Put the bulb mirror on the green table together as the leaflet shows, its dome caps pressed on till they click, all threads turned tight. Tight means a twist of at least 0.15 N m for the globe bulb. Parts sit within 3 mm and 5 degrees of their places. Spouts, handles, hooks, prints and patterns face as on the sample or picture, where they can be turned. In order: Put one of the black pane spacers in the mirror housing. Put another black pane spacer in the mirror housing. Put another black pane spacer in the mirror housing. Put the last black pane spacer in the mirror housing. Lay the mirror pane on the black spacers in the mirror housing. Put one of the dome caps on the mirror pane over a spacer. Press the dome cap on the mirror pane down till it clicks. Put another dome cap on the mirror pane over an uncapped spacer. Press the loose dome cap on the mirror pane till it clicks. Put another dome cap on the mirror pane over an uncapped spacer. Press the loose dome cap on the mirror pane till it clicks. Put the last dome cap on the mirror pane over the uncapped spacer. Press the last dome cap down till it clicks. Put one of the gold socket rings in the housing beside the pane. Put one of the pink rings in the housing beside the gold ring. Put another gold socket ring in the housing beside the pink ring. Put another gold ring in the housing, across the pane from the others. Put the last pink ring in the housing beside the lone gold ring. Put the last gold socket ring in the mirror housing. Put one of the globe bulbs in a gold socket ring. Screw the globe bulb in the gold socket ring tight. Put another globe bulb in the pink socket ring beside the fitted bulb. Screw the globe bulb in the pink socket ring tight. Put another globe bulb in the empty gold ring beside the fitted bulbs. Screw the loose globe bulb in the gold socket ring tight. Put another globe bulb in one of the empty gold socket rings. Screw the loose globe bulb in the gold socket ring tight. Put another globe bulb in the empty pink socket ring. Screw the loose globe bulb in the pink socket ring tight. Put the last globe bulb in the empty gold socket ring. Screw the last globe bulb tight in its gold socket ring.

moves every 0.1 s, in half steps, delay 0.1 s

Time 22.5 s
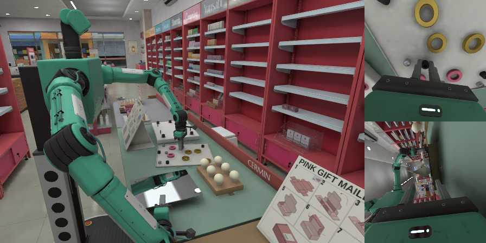C518 R478643426495510599504599490055e426561379 L496653577500600500463500407019e449545638

L500414524e486446531
L502412547e479446541
L503422570e469456547
L505444588e458468556
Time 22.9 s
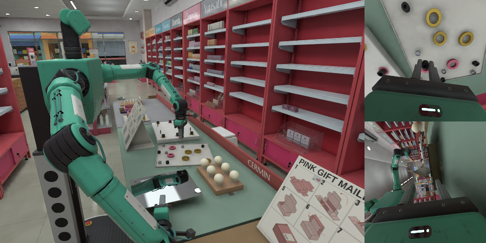C518 R477643426495510599504599490055e426561379 L496635586500600500463500407019e443533647

L508468601e457482553
L507486607e460496548
L509494608e459500545
L506502609e462506539
